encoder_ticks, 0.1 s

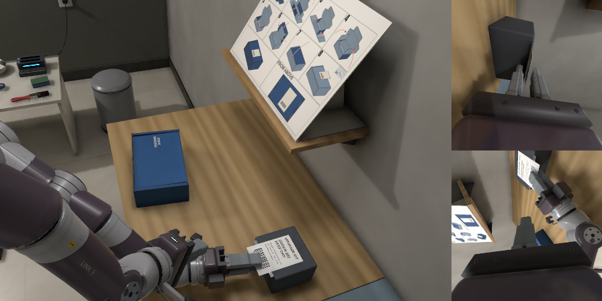R joints 12 17 42 103 -54 -43 -73, 533 -162 205, 71 42 -56, -48 -29 -83, 0. L joints -38 100 13 26 34 -53 -112, 669 -166 73, 98 -20 -1, 1 -1 100, 19. Torso joints 752. Base. Camera 421 -531 846, 28 66 -69, 94 -34 5
2183,2246,2521,3218,1434,1553,1220,0,1611,3182,2194,2340,2437,1446,772,19,752,0,0,2048

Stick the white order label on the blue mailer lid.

2183,2246,2520,3218,1434,1553,1220,0,1611,3179,2196,2341,2437,1444,773,14,752,0,0,2048
